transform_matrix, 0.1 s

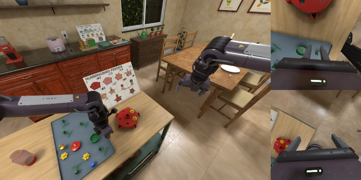R 549 -341 283, 27 -11 -96, -38 -92 -1, 110. L 427 143 86, 1 0 -100, -76 -65 -1, 30. Base. Camera 141 -7 681, 75 -5 -66, -7 -100 0
right matrix: 0.882 -0.385 0.271 0.549 -0.370 -0.923 -0.106 -0.341 0.291 -0.006 -0.957 0.283; gripper: 0.110
left matrix: 0.653 -0.757 0.010 0.427 -0.757 -0.653 -0.001 0.143 0.007 -0.007 -1.000 0.086; gripper: 0.030
base: 0.000 0.000 0.000

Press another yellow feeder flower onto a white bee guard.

right matrix: 0.882 -0.385 0.272 0.549 -0.369 -0.923 -0.108 -0.341 0.292 -0.005 -0.956 0.283
left matrix: 0.680 -0.733 0.004 0.388 -0.733 -0.680 0.000 0.198 0.002 -0.003 -1.000 0.085
